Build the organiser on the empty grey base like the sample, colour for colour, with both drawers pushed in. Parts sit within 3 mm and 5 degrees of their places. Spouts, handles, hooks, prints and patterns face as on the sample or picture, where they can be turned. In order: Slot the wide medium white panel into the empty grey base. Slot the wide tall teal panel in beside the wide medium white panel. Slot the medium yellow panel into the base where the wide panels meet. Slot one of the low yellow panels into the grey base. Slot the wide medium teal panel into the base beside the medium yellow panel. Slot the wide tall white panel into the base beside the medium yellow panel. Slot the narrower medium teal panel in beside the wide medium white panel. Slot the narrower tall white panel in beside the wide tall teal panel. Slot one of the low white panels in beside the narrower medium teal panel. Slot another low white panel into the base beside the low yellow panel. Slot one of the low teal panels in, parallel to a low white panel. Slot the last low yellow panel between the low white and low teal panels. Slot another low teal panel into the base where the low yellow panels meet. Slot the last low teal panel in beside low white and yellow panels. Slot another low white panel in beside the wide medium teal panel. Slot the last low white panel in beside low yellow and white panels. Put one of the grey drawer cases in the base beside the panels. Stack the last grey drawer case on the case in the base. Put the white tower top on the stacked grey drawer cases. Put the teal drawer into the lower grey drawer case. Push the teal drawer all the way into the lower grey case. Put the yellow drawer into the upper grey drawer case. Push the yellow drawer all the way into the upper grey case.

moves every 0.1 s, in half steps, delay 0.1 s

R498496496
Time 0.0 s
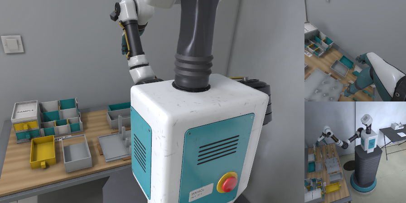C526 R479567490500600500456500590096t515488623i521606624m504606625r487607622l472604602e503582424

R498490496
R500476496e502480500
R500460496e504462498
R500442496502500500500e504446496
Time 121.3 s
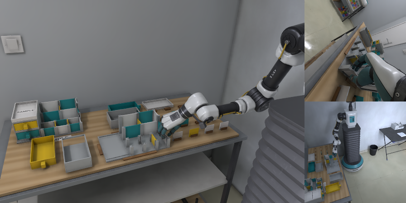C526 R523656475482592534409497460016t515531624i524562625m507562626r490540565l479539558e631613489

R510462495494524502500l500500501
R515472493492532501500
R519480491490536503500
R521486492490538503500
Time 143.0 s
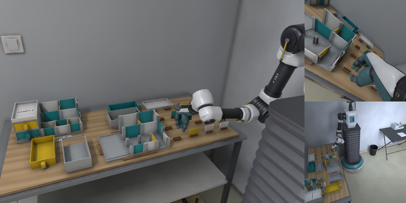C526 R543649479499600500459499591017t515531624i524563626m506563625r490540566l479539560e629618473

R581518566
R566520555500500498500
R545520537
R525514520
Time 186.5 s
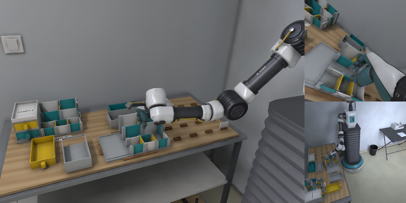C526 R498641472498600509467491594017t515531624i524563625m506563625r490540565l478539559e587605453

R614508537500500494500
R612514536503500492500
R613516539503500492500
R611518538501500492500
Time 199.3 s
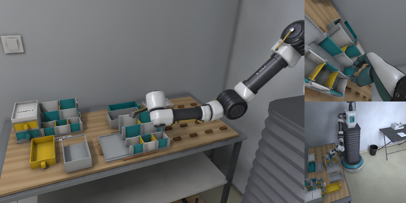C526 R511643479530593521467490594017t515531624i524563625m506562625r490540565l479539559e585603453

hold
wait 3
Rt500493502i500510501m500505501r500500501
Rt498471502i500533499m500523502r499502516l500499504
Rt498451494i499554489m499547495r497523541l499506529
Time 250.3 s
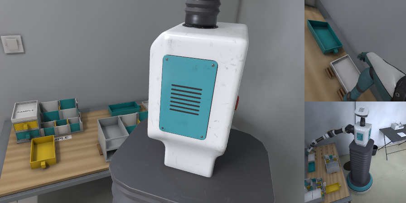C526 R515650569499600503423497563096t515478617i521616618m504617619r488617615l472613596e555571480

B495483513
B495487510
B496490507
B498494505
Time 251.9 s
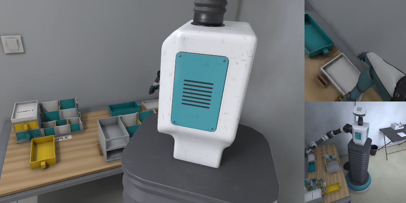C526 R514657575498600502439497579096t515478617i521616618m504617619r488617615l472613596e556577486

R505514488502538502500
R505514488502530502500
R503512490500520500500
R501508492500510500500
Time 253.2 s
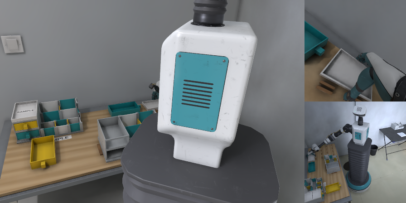C526 R514667574499600503460497592096t515481619i521610621m504612622r488613618l472603603e551587480

Rt500502502i500494503m500495503r500495503
Rt500505503i501498501m500495501r499494502l500501500
R500494494t500506503m500495500r499494501
Rt500503501m500496500r500495500l500498501
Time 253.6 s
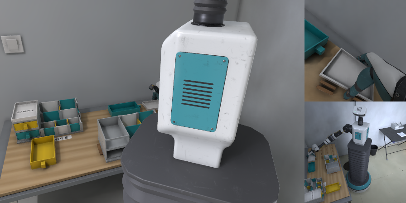C526 R514668574499600503460497592096t515483621i521607624m504606626r488607621l472602604e550587480

R498492496t500504502i500497501m501500500r500495500
Rt500516504i499491503m500496501r500498500
Rt500529506i499485504m500493501r500497501
R500492494t501539506i499482505m500490501r500495501
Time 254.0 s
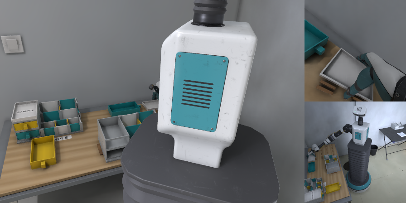C526 R514667574499600503460497592096t515484621i521607624m504604625r487603621l473598605e550587480

hold
Rt500535505i500481505
Rm500489501r501493501
hold
hold
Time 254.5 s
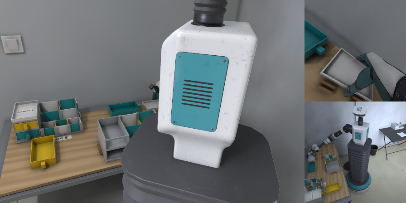C526 R515667574499600503460497592096t516487623i521607624m504604626r487604621l473598606e551587480

hold
R498496498t498534505
hold
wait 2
R500474496
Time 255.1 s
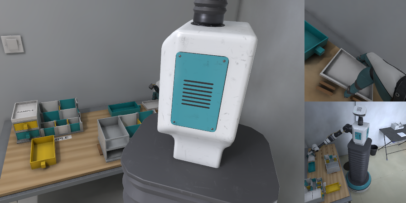C526 R514667574499600503460497592096t515486622i521606624m504603626r487603621l472598605e550587480

R498452494
R489434489502494500500
R474432478502486500500
R451430464500474500500
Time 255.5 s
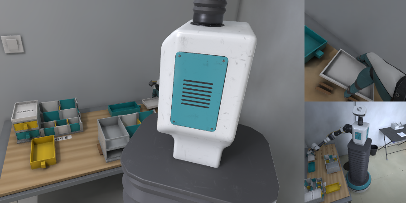C526 R514661574499600503459497591096t514486622i521606624m504603626r487603621l472598605e557583481

R428430448500466500500
R415436435500462500500
R409444427500460500500
R411450423498460500500
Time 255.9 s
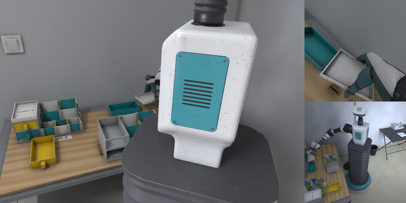C526 R502649566498600504442496581096t514486622i521606624m504603626r487603621l472598605e565571486

R414454419498460500500
R418458416498458500500
R422462410500458500500t500535505i499483504m501491500r500493502
R427466404500458502500
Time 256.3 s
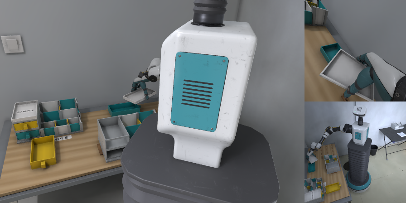C526 R485641551498600503422497563096t514486622i521606624m504603626r487603621l472598605e565563489

R431470399500458502500
R438474395498456500500
R444474394498458500500r500495501
R450476388498458500500
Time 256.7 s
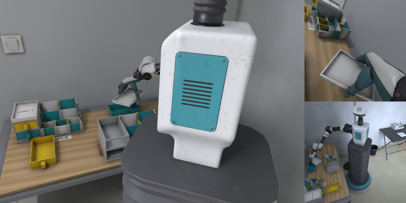C526 R472636532497600502408497538096t514486622i521605624m504602626r487602622l472598605e565561490

R456480384500458500500
R465484383500458500500
R471486380500460500500
R477490378498460500500
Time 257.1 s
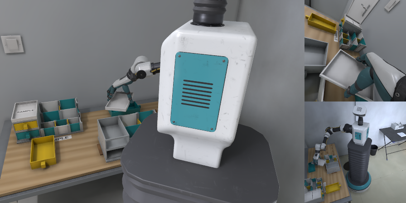C526 R463633511497600501401497511096t514486622i521605624m504602626r487603622l472598605e564566488

R483494376498460500500
R491500377498460500500
R497504379500462500500
R503512384500464500500
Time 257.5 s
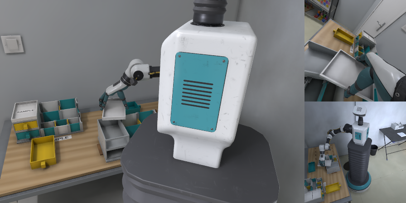C526 R460632487497600500401497484096t514486622i521605624m504602626r487603622l472598605e564577483

R504518396498468500500
R504522424498476500500
R504522452498484500500t501535505
R502514478500492500500
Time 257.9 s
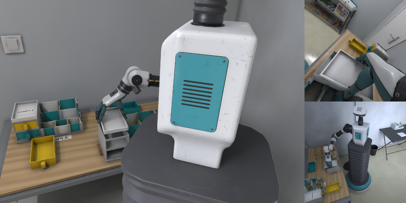C526 R461635468497600499407497464096t514486622i521605624m504602626r487603622l472598605e563593471

R501506492
hold
hold
R498496498
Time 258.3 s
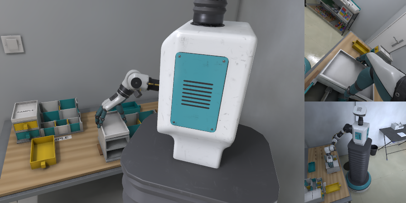C526 R461638465497600499408497460096t515486622i521605624m504602626r487603622l472598605e562597468

hold
hold
R498498500
hold
R498498500
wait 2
R498498498496500500500
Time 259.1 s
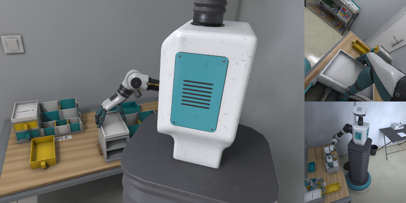C526 R461638466497600499408497460096t515486622i521605624m504602626r487603622l472598605e562597468

R498498498490500499500
R498500498490500499500
R498504498
R498506498498500500500
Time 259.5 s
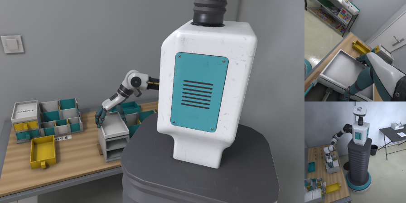C526 R461638465497600494408495461096t515486622i521605624m504602626r487603622l472598605e562595469

R498506496
hold
hold
hold
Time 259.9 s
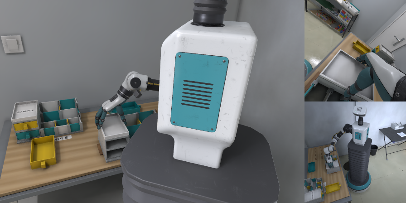C526 R461640465497600493408495461096t515486622i521605624m504602626r487603622l472598605e562596468

R498498498
hold
Rt500517504i500492502m500496500r500497501l500501500
Rt500501500i500501500m500500501r501500500l500501500
Rt500498499i500502499m500502500r500502500l500502499
Rt500497498i500505498m500505499r500505499l500503498
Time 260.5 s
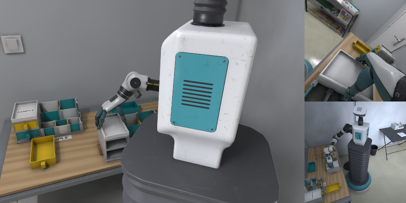C526 R461640465497600493408495461096t515484622i521606624m504603626r487603622l472599605e562596468

Rt500493495i500507496m500511495r500511495l500511493
Rt500493495i500509495
Rt500498498i500510494
Rt501501501r500503499
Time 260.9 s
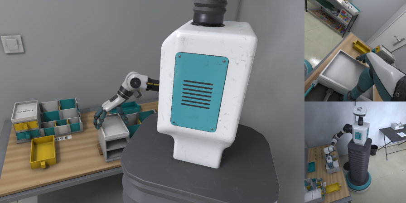C526 R461640465497600493408495461096t515477617i521610622m504613622r487613618l473607600e562596468

R498488498t498503501l499504497
R498470498i501504497
R498456498t501500500
R500456498t501499500l499503497
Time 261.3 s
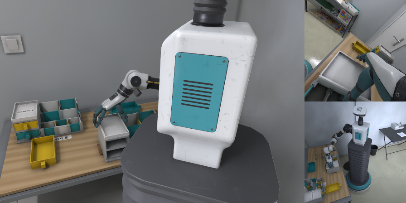C526 R461637465497600493408495461096t514480618i521613621m504614621r487615617l473609599e562595470

R500468498
R498482498
Rl499503497
hold
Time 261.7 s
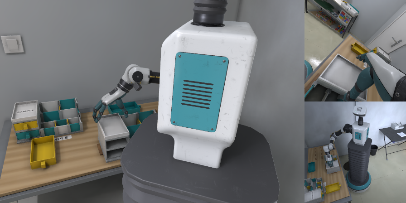C526 R461631465497600493408495461096t515479618i521613621m504614621r487615617l473609599e563588475

hold
Rl499503498
Rt500502501i501501499m501499500r500491502
Rt500505503i502497501m501496502r500458500l501481508
Rt500508504i502494502m502494503r502431475l505444503
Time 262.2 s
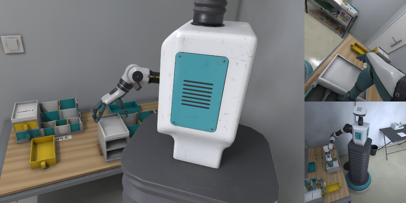C526 R461631465497600493408495461096t515480619i522612622m504614621r487609619l472611597e563588475

Rt500507504i502496502m502494504r503441454l507431476
Rm501496502r502469452l505453456
Rr501493473l503483461
Rl501498484
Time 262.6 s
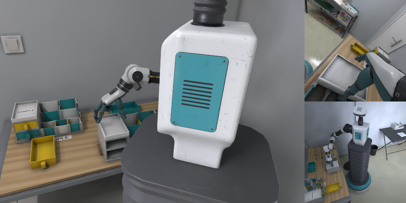C526 R461631465497600493408495461096t515487623i524605624m506607625r490541572l478539571e563588475

Rl501500497
R500494504500504500500r500500498l500500498
R499486516500510500500l500501497
R501484536502518498500l500500498
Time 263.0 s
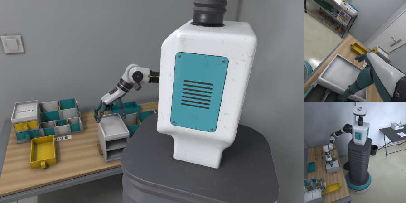C526 R461631466497600493408495462096t515488623i524606624m506607625r490540567l479539562e563588476

R502490556502528498500
R503498570500534498500
R502504578500538498500
R504510583502540498500
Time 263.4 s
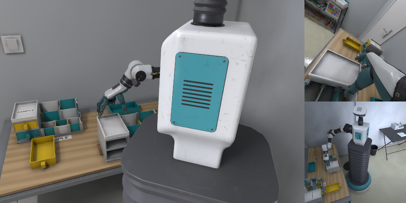C526 R462630477497600494402496480096t515488623i524606624m506607625r490540566l478539560e565576483

R506514583502542498500
R508514583502542498500
R508516581502540498500
R508518579502540498500
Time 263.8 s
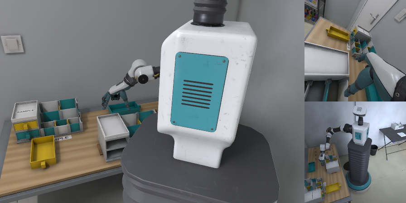C526 R463633494497600495400498507096t515488623i524606624m506607625r490540566l478539560e566568487

R508520579502540498500
R510518579502540498500
R512518579502540498500
R514520579502540498500
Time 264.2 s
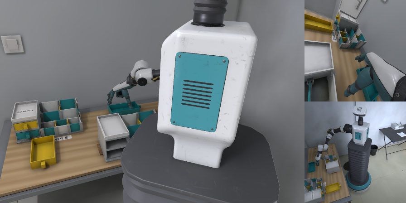C526 R465637510497600497406499534096t515488623i524606624m506607625r490540566l478539560e566573485

R512522579502542498500
R514522579502542498500
R514522577502540498500
R516522577502540498500
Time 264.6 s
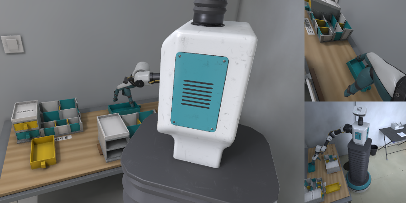C526 R468641526498600498419499558096t515488623i524606624m506607625r490540566l478539560e563581481

R516524577502540498500
R516528577502542498500
R516530575502542498500
R517534571502540498500
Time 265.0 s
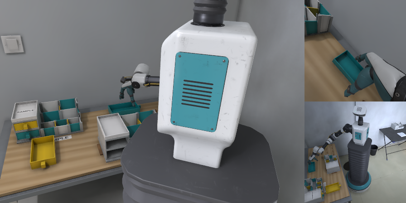C526 R471647541498600499437500578096t515488623i524606624m506607625r490540566l478539560e555589478

R517536567504536496500
R514536553502530498500
R509532535502524498500
R505522516502514498500
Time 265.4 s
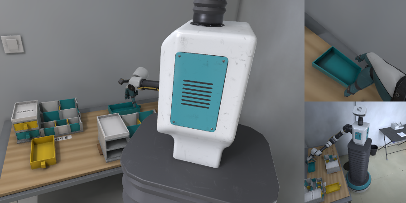C526 R474655554499600499457500590096t515488623i524606624m506607625r490540566l478539560e543594475

R502510504
hold
hold
hold
hold
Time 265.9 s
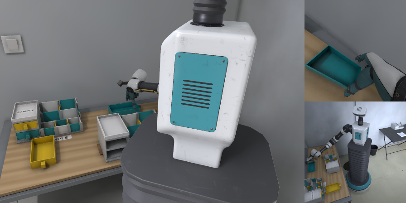C526 R474657555500600500461500592096t515488623i524606624m506607625r490540566l478539560e539596473

hold
R502494500
hold
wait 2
R498512494
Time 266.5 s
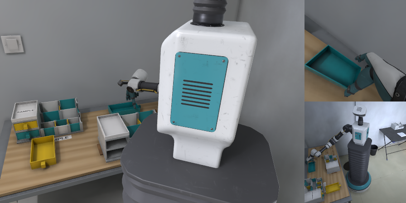C526 R475657555500600500461500592096t515488623i524606624m506607625r490540566l478539560e539596474

R497526492500500502500t500504501i500495501m500494500
R497532492
R498526496i500495501m500494501
R500516496t500502501i500504499m500494501
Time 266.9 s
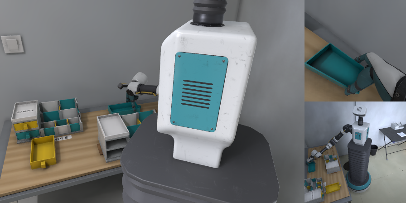C526 R474661555499600500461500592095t515490624i524600626m506601625r490540566l478539560e537597472

Rm500495500
Rm500496500
R502502496t501505502i500499500m500501500l500500499
Rt500513503i500494502m500497501r500501498l501500497
Rt500521504i499491502m500493500r500500497
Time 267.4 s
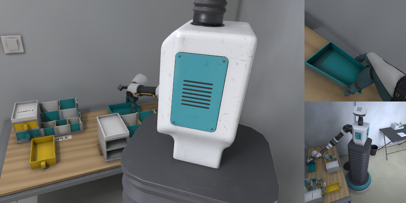C526 R474663555499600500461499592096t515489623i524604625m506599625r490540566l478539560e535598471

Rt500522504m500491500l501501497
Rm500490500r500500497l501501497
Ri500492502r500500497
Rm500489500r500500497l500500498
